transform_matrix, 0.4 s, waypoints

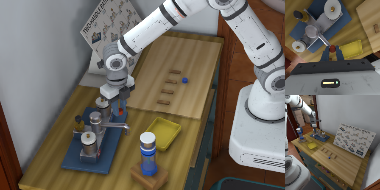R 543 224 146, 0 -1 -100, -52 -85 0, 21. Camera 106 1329 1230, 23 -72 -65, -96 -28 -3
matrix: 0.852 -0.523 0.004 0.543 -0.523 -0.852 -0.007 0.224 0.007 0.004 -1.000 0.146; gripper: 0.021

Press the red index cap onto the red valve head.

matrix: 0.853 -0.522 0.007 0.605 -0.522 -0.853 -0.002 0.316 0.007 -0.002 -1.000 0.161; gripper: 0.010
